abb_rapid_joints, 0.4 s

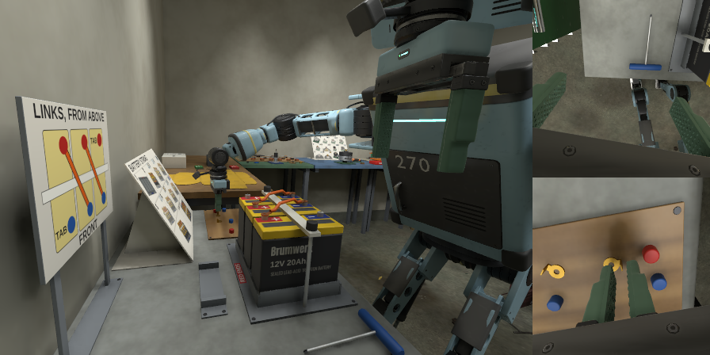R joints 109 69 -108 69 97 -66 5, 484 -590 32, -1 0 -100, -11 -99 0, 14. L joints 139 40 -93 105 109 -97 46, 470 176 334, -1 0 -100, -34 -94 0, 110. Torso joints 393. Base. Camera 751 364 352, -44 -88 -19, -90 44 5
T_ROB_R: MoveAbsJ [109.1,69.3,-107.6,68.9,96.7,-65.5,4.8], vmax, fine, tool0;
T_ROB_R: g_MoveTo 13.6;
T_ROB_L: MoveAbsJ [139.4,39.9,-92.7,105.2,109.3,-96.5,45.9], vmax, fine, tool0;
T_ROB_L: g_MoveTo 109.5;
Set_torso [393.5];
Set_base [0.0,0.0,0.0];

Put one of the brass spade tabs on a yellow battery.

T_ROB_R: MoveAbsJ [108.6,68.0,-110.2,67.3,98.4,-62.8,4.1], vmax, fine, tool0;
T_ROB_L: MoveAbsJ [139.3,39.9,-92.7,105.2,109.2,-96.5,45.9], vmax, fine, tool0;
Set_base [0.1,0.0,0.0];
